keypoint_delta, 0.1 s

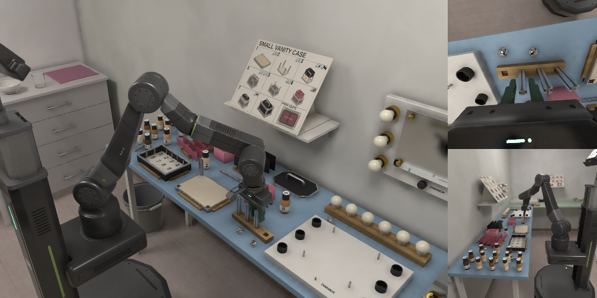R 113 838 1012, 13 99 11, -63 -1 78, 27. Base. Camera 908, 0 50 87, 100 0 0

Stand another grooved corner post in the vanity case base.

R500500500484500522517500480 B500500500
